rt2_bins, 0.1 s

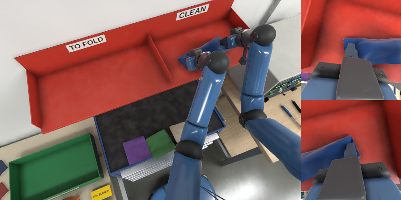R 687 -354 355, 66 -1 -75, -1 -100 0, 0. L 658 -151 358, 69 0 -72, -1 -100 0, 0. Base. Camera 244 177 991, 42 -15 -90, -38 -93 -2

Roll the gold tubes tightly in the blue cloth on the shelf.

0 129 128 127 128 128 128 255 129 128 128 128 128 128 255 128 128 128
